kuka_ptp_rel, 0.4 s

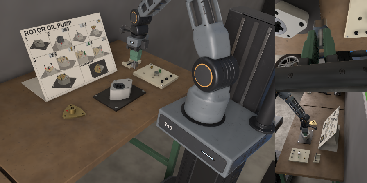R joints 98 28 109 0 42 -23, 0 -432 152, 0 -1 -100, -97 -26 0, 11. Torso joints 591. Base. Camera 832 405 737, -61 -58 -55, -74 67 11

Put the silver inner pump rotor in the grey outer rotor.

PTP_REL {A1 -11.64, A2 -3.09, A3 6.98, A4 -0.28, A5 -3.55, A6 15.56}
GRIP(0.4)
